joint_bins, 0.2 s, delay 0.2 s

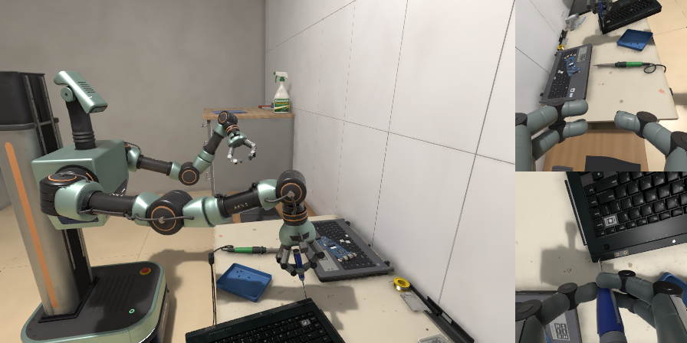R joints 79 20 31 4 -102 165, 697 -454 117, 14 -5 -99, -99 5 -14, 1, tips 0 -11 129, 12 3 130, -12 12 131. L joints 64 3 84 54 -115 27, 627 91 271, 25 -71 -66, -93 0 -36, 26, tips 0 22 130, 12 -21 131, -12 -21 131. Torso joints 243. Camera 486 -1007 575, 16 94 -30, 98 -17 -1

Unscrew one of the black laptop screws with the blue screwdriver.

127 128 129 128 128 128 0 128 128 128 128 128 128 128 128 128 128 128 128 128 128 128 54 128 128 128 128 128 128 128 128 128 128
